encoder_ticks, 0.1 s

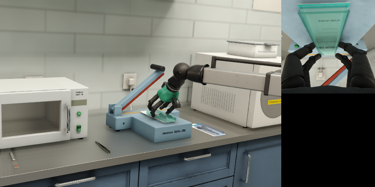R joints 20 166 216 -17 -58 -60, 963 -391 104, 41 -41 -81, 70 71 0, 56, tips 18 -39 147, 18 33 147, -18 28 147, -18 -28 147. Torso joints 854. Camera 726 1132 486, 20 -96 -20, -97 -22 6
2271,166,216,1852,1386,1365,56,18,-39,147,18,33,147,-18,28,147,-18,-28,147,854

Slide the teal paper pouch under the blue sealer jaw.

2281,179,228,1870,1372,1353,40,18,-36,146,18,27,146,-18,28,147,-18,-28,147,854
